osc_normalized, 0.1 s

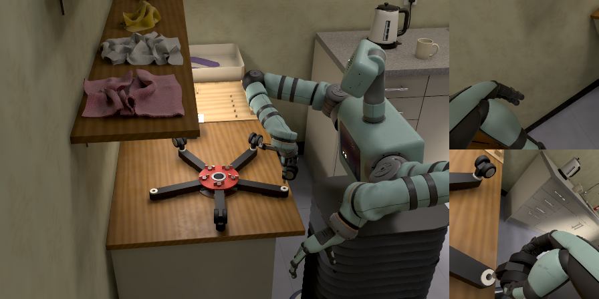R 257 -169 129, 2 4 -100, -61 -79 -4, 39, tips 13 13 104, 20 63 105, 5 66 105. L 360 470 311, 0 0 -100, -98 -18 0, 81, tips 13 10 103, 18 -89 104, 3 -90 105. Base. Camera 650 1226 1123, -10 -84 -54, -99 12 0

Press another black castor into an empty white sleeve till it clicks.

[0.001, 0.001, -0.033, 0.000, 0.005, 0.005, 0.39, 0.000, 0.000, 0.000, 0.000, 0.000, 0.000, 0.000, 0.000, 0.000, 0.000, 0.000, 0.000, 0.000, 0.000, 0.000, -1.00, 0.000, 0.000, 0.000, 0.000, 0.000, 0.000, 0.000, 0.000, 0.000, 0.000, 0.000, 0.000]
